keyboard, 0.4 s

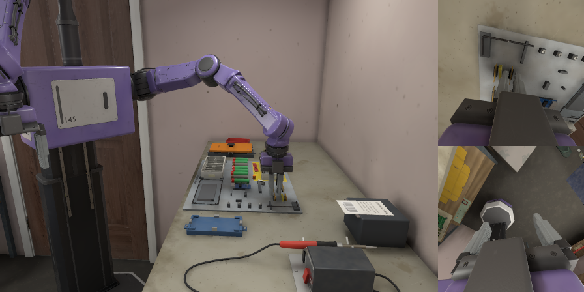R -418 210 588, 0 100 0, -70 0 -72, 94. L 177 404 901, 0 100 0, -100 0 8, 13. Base. Camera 439, 0 27 96, 100 1 0

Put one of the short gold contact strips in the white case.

L> x3
